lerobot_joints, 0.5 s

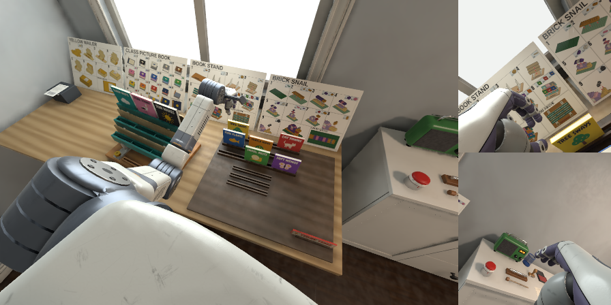R joints -29 65 30 130 36 -43 38, 501 -405 380, 53 0 -85, 85 0 53, 96, tips 15 -12 123, 21 106 124, 4 106 125, -13 107 122, -28 104 102. L joints 24 24 6 88 14 -67 8, 646 433 214, 18 5 -98, -95 -26 -18, 25, tips 15 -27 125, 24 -67 125, 7 -67 125, -10 -40 66, -21 -39 60. Torso joints 810. Base. Head 37 52. Camera 110 44 754, 49 36 -79, 60 -80 0
{"right_j1.pos": -28.8, "right_j2.pos": 64.5, "right_j3.pos": 30.4, "right_j4.pos": 130.2, "right_j5.pos": 35.8, "right_j6.pos": -42.6, "right_j7.pos": 37.9, "right_grip.pos": 100, "right_thumb_x.pos": 15.0, "right_thumb_y.pos": -12.1, "right_thumb_z.pos": 123.0, "right_index_x.pos": 21.1, "right_index_y.pos": 105.7, "right_index_z.pos": 124.2, "right_middle_x.pos": 4.0, "right_middle_y.pos": 106.4, "right_middle_z.pos": 125.3, "right_ring_x.pos": -12.5, "right_ring_y.pos": 106.8, "right_ring_z.pos": 121.6, "right_little_x.pos": -28.1, "right_little_y.pos": 104.4, "right_little_z.pos": 102.2, "left_j1.pos": 23.6, "left_j2.pos": 24.0, "left_j3.pos": 6.4, "left_j4.pos": 87.7, "left_j5.pos": 14.3, "left_j6.pos": -66.7, "left_j7.pos": 8.1, "left_grip.pos": 26, "left_thumb_x.pos": 14.7, "left_thumb_y.pos": -26.6, "left_thumb_z.pos": 124.6, "left_index_x.pos": 23.6, "left_index_y.pos": -66.9, "left_index_z.pos": 125.3, "left_middle_x.pos": 6.6, "left_middle_y.pos": -66.7, "left_middle_z.pos": 125.4, "left_ring_x.pos": -10.0, "left_ring_y.pos": -40.0, "left_ring_z.pos": 66.0, "left_little_x.pos": -21.5, "left_little_y.pos": -39.0, "left_little_z.pos": 59.6, "t1.pos": 809.7, "forward.pos": 0.0, "left.pos": 0.0, "turn_left.pos": 0.0, "pan.pos": 36.5, "tilt.pos": 52.4}

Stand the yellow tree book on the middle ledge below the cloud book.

{"right_j1.pos": -28.9, "right_j2.pos": 64.4, "right_j3.pos": 30.5, "right_j4.pos": 130.2, "right_j5.pos": 35.9, "right_j6.pos": -42.5, "right_j7.pos": 37.9, "right_grip.pos": 100, "right_thumb_x.pos": 14.9, "right_thumb_y.pos": -12.0, "right_thumb_z.pos": 123.1, "right_index_x.pos": 21.1, "right_index_y.pos": 105.6, "right_index_z.pos": 124.2, "right_middle_x.pos": 3.9, "right_middle_y.pos": 106.3, "right_middle_z.pos": 125.3, "right_ring_x.pos": -12.6, "right_ring_y.pos": 106.7, "right_ring_z.pos": 121.6, "right_little_x.pos": -28.1, "right_little_y.pos": 104.4, "right_little_z.pos": 102.2, "left_j1.pos": 25.8, "left_j2.pos": 18.8, "left_j3.pos": 3.0, "left_j4.pos": 74.3, "left_j5.pos": 7.9, "left_j6.pos": -54.2, "left_j7.pos": 10.5, "left_grip.pos": 26, "left_thumb_x.pos": 14.6, "left_thumb_y.pos": -26.5, "left_thumb_z.pos": 124.6, "left_index_x.pos": 23.6, "left_index_y.pos": -67.2, "left_index_z.pos": 125.3, "left_middle_x.pos": 6.6, "left_middle_y.pos": -66.7, "left_middle_z.pos": 125.3, "left_ring_x.pos": -10.0, "left_ring_y.pos": -40.1, "left_ring_z.pos": 65.4, "left_little_x.pos": -21.0, "left_little_y.pos": -39.2, "left_little_z.pos": 59.6, "t1.pos": 809.7, "forward.pos": 0.1, "left.pos": 0.0, "turn_left.pos": 0.0, "pan.pos": 36.5, "tilt.pos": 52.4}
